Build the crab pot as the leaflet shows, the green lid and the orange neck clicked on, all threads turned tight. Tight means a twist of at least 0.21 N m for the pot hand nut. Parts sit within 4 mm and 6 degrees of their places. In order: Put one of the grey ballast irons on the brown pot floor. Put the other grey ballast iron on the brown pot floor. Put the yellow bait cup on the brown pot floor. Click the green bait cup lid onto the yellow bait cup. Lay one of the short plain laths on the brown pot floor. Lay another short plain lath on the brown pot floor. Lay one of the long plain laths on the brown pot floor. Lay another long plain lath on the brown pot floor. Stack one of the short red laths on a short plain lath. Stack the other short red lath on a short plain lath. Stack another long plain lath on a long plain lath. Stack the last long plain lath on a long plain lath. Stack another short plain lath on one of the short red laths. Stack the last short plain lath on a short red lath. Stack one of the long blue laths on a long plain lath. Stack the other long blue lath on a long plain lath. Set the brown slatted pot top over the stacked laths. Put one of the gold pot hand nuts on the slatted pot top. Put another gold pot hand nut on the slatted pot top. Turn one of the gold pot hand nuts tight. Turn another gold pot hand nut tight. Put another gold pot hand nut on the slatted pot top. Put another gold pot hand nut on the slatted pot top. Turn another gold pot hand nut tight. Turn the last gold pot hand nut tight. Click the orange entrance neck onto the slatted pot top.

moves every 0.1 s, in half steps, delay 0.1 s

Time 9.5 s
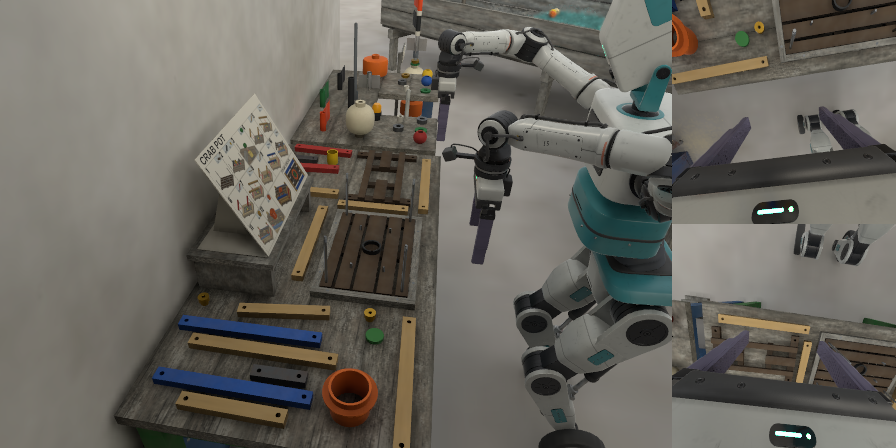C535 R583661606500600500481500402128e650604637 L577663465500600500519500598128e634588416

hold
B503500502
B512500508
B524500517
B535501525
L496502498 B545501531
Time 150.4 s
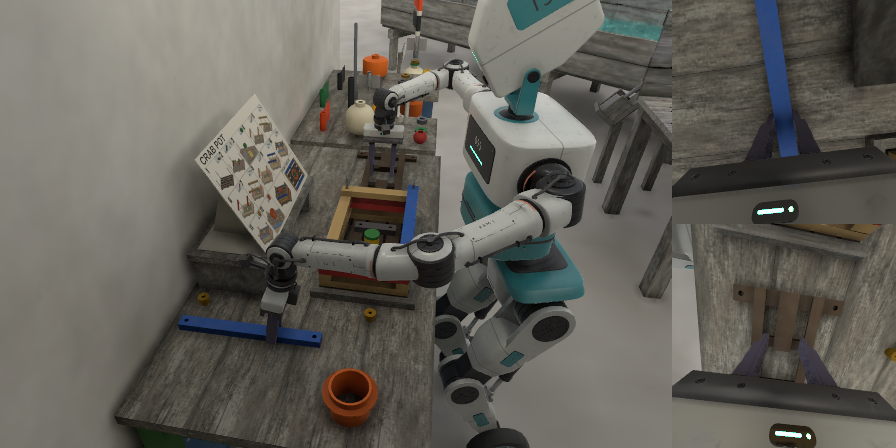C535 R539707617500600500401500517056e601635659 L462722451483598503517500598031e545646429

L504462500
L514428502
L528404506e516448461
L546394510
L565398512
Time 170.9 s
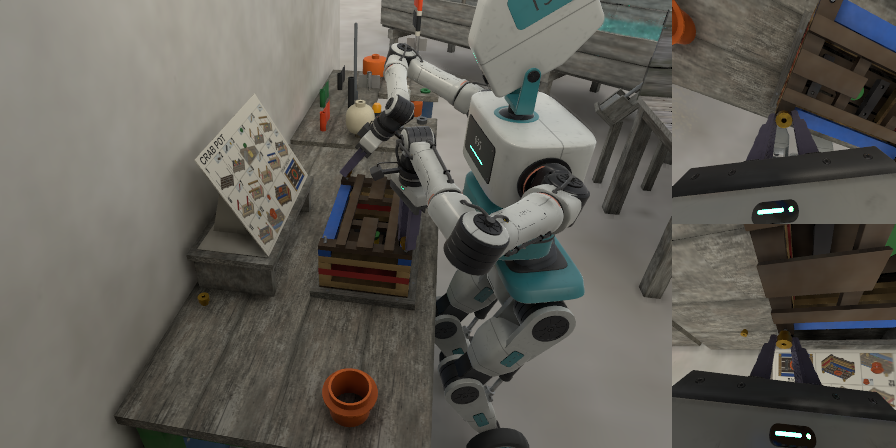C535 R507678572448582525457500410028e550613629 L542678483499600500467499594029e558621410

hold
hold
hold
hold
hold
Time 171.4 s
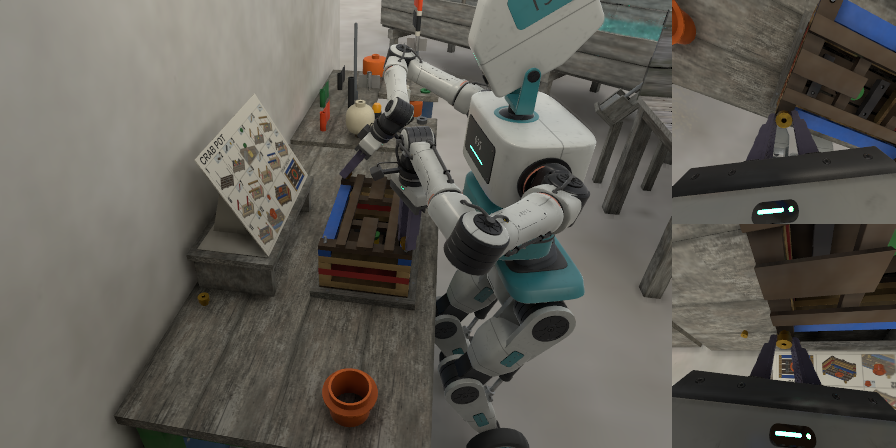C535 R507679572448582525456500410031e549614629 L542678483499600500467499594029e558621410

hold
hold
hold
hold
R500484500501498498500
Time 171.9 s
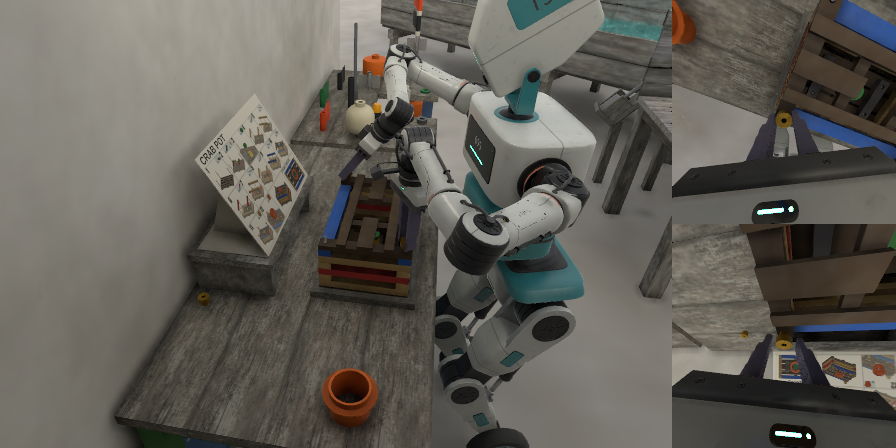C535 R507679572448582525456500410044e549614629 L542678483499600500467499594029e558621410

R500468500500494496500
R499456497495476487500
R499454493492454474503
R501468494492438464500
R502488495495430458500
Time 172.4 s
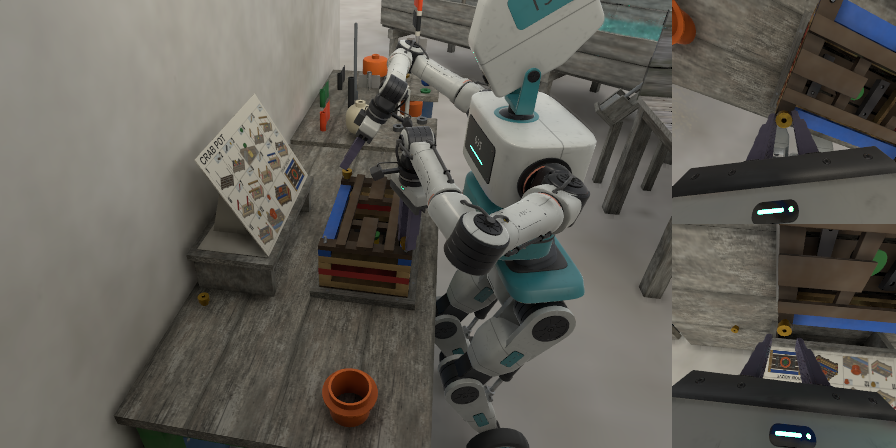C535 R507669570463593503493501400047e558613637 L542678483499600500467499594029e558621410

R504504495501426459500
R505516498507426459500
R504530502513428462500
R502540505515436467500
R502542505511462481500e476506476
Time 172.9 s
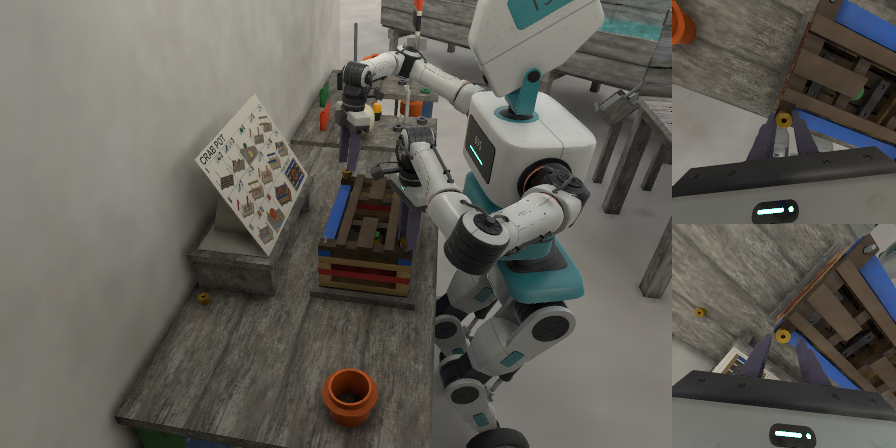C535 R508675571497600498551500414047e552617633 L542678483499600500467500594029e558621410

R501536503505486494500
R501518503
R500506500
hold
hold
L500506500
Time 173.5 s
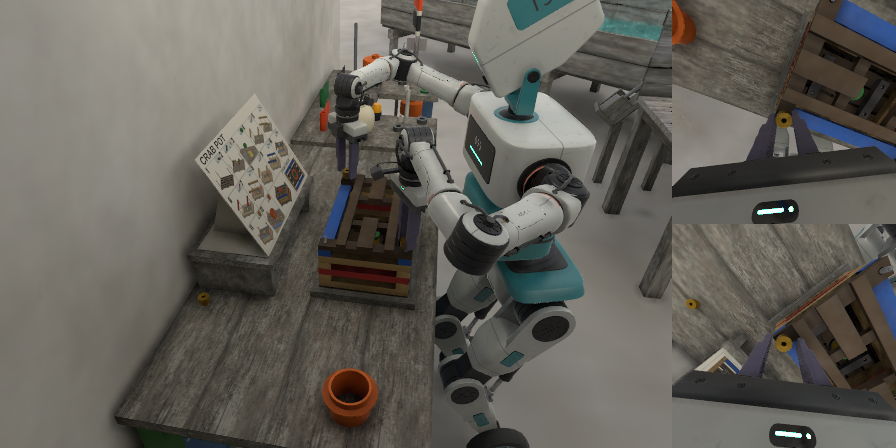C535 R508679571500600500556500417047e551618632 L542678483499600500467499594029e558621410

L500510500
L500510500
R500500500500500500467
hold
hold
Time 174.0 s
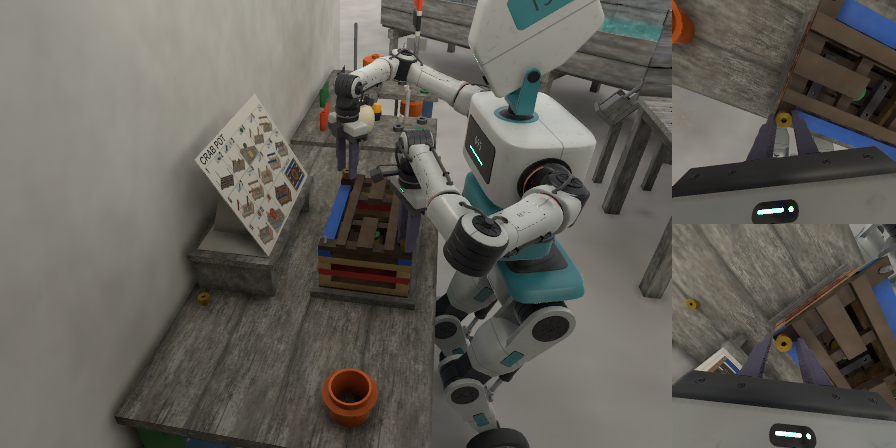C535 R508679571500600500556500417047e551618632 L542679483499600500466500594029e558622410

hold
hold
hold
R500500500500506500500 L500504500500508500500
R500502500500544500500 L500504500500546500500
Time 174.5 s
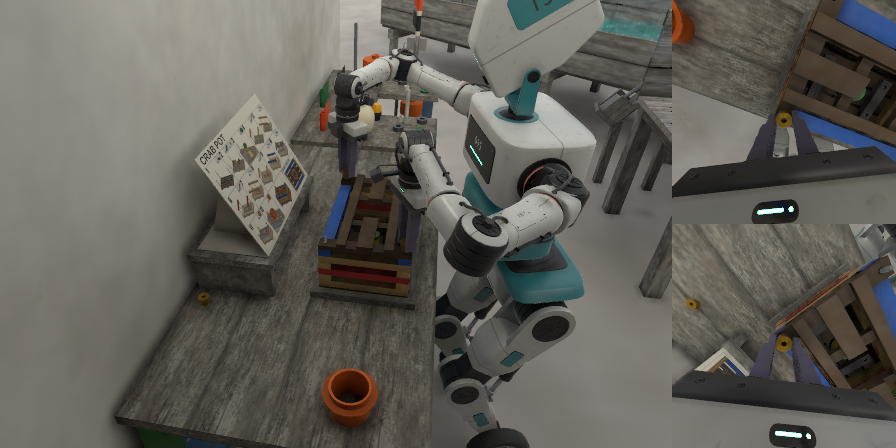C535 R508679571500600500555500416029e551618632 L542679483499600500469500595029e558622410

R500504500500586500500 L500504500500586500500
R500504500500604500500 L500504500500604500500
R500504500500608500500e504490500 L500504500500608500500e496508500
R500504500500608500500 L500504500500608500500
R500504500500608500500 L500504500500608500500
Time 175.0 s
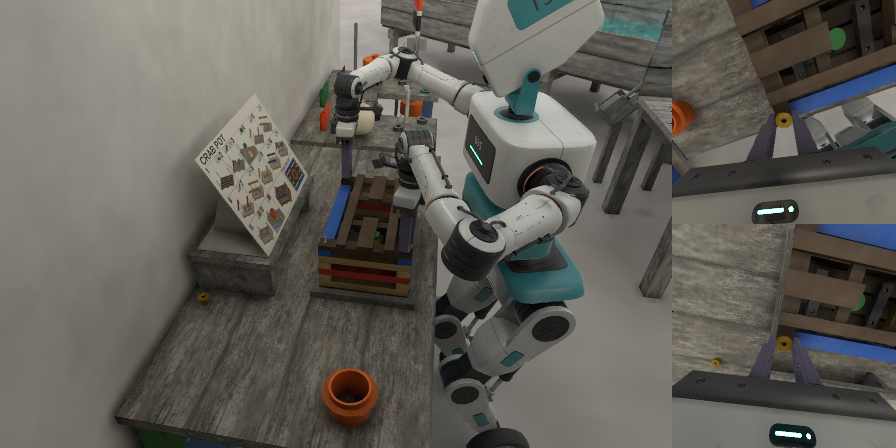C535 R508679571500600500465500406029e551616632 L542679483500600500557500582029e557625410

R500504500500608500500e503490499 L500504500500608500500
R500504500500606500500 L500504500500608500500
R501504498500606500500 L500504500500610500500
R501504498500608500500 L500504500500610500500
R501504498500608500500e503488499 L500504500500608500500e499508502
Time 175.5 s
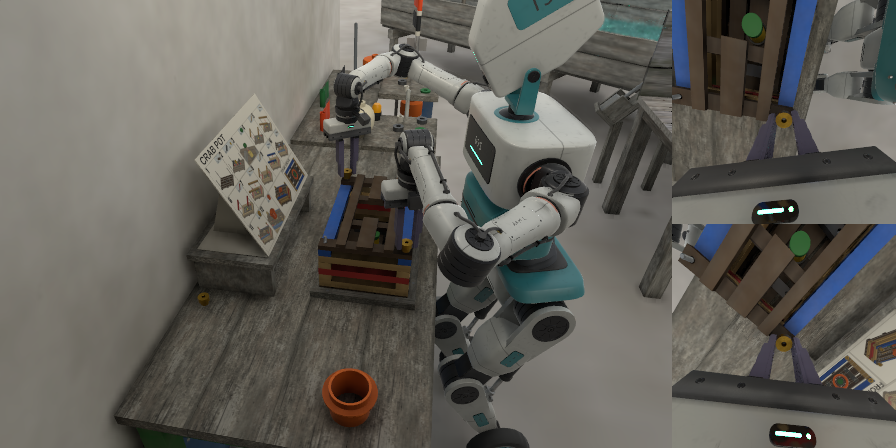C535 R508680571500600500402500481029e552614632 L542680483500600500600500494029e556629411

R501504498500608500500 L500504500500608500500e503490499
R501504498500606500500 L500504500500608500500e503486497
R498504499500606500500 L500504500500608500500
R498504499500608500500 L500504500500608500500
R498504499500608500500e503486497 L500504500500608500500
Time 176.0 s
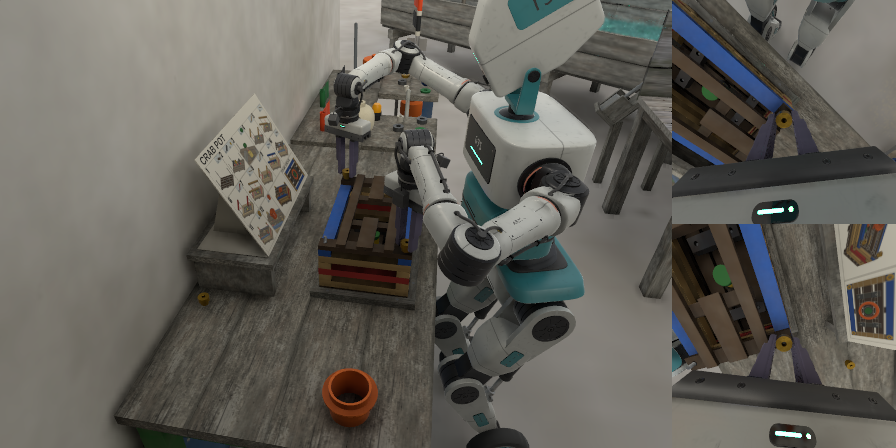C535 R508680571500600500433500574029e553611631 L542680483500600500548500412029e556629411

R498504499500608500500 L500504500500608500500e502498496
R498504499500608500500 L500504500500608500500e504486495
R498504499500606500500 L500504500500608500500
R498504499500606500500 L500504500500608500500
R498504499500608500500 L500504500500608500500e499508502
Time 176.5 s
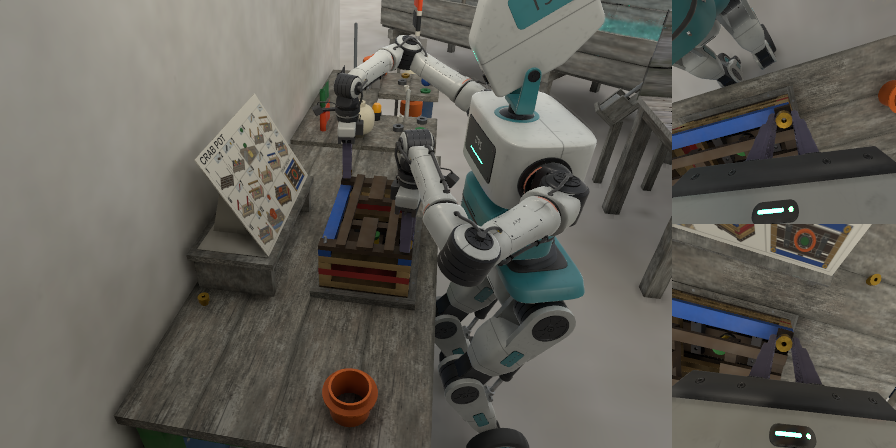C535 R508680571500600500528500596029e554607631 L542680483500600500450500413029e556629411

R498504499500608500500e502486495 L500504500500600500500
R498504499500608500500 L500504500500562500500
R500504500500608500500 L500502500500522500500
R500504500500608500500
R500504500500600500500e505482494
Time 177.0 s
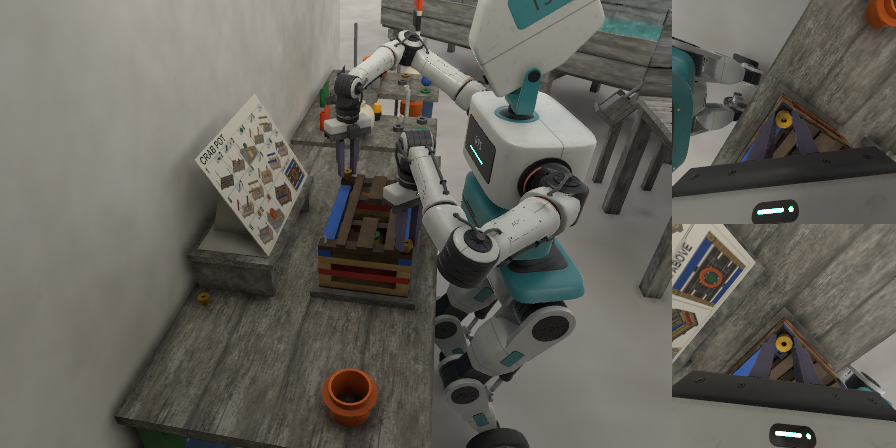C535 R508680571500600500597500526029e555604630 L542680483500600500415500447029e556629411

R500504500500562500500 L500502500500500500500
hold
hold
hold
R500500500500500500500 L500500500500500500500
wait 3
R500500500500500500510 L500500500500500500510
hold
hold
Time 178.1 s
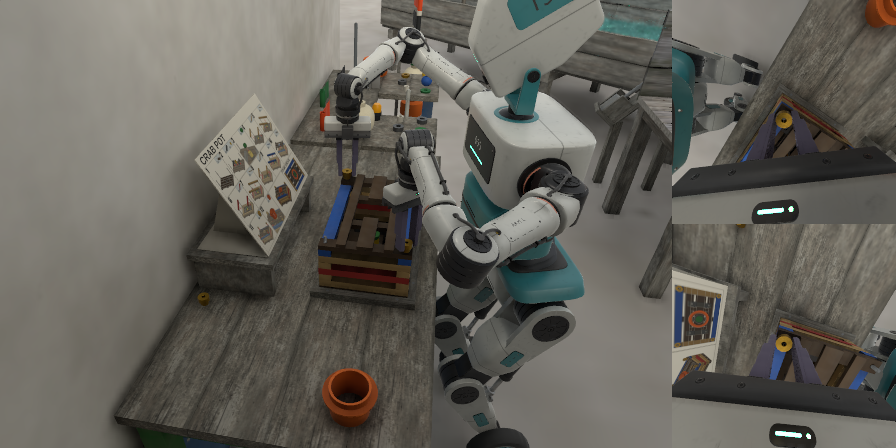C535 R508680571500600500600500498029e555602629 L542680483500600500415500448029e556629411

hold
hold
hold
R500502500500482500500 L500500500500482500500
R500502500500442500500 L500502500500438500500
